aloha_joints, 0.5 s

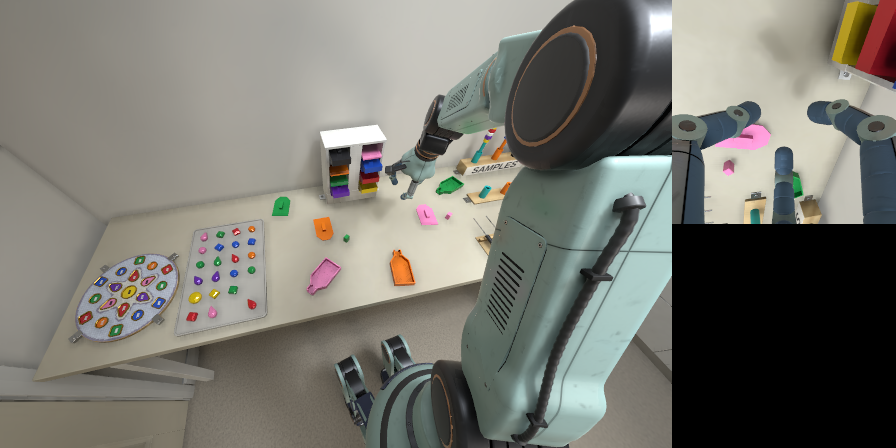R joints 27 12 105 16 42 -7, 450 -199 131, 24 -1 -97, 84 -50 21, 46, tips 0 -31 147, 27 16 147, -27 16 147. Torso joints 170. Base. Camera 49 183 612, 57 -22 -79, -37 -93 0
[0.468, 0.201, 1.834, 0.275, 0.734, -0.118, 0.32, 0.000, -0.031, 0.147, 0.027, 0.016, 0.147, -0.027, 0.016, 0.147, 0.170, 0.000, 0.000, 0.000]

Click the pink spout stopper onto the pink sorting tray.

[0.664, 0.393, 1.694, 0.185, 0.876, 0.258, 0.32, 0.000, -0.030, 0.147, 0.026, 0.016, 0.147, -0.027, 0.016, 0.146, 0.170, 0.000, 0.000, 0.000]
